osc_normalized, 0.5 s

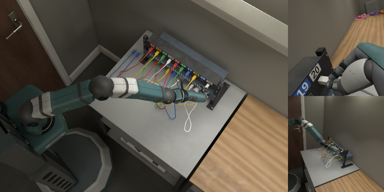R 778 -382 1012, 83 16 -53, 20 -98 0, 0, tips 14 38 124, 17 51 126, 6 44 70. Base. Camera 128 -672 2480, 25 30 -92, 75 -66 -1

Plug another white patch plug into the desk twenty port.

[-0.124, -0.026, 0.057, -0.009, 0.000, -0.029, 1.00, 0.000, 0.000, 0.000, 0.000, 0.000, 0.000, 0.000, 0.000, 0.000, 0.002, 0.000, 0.002]
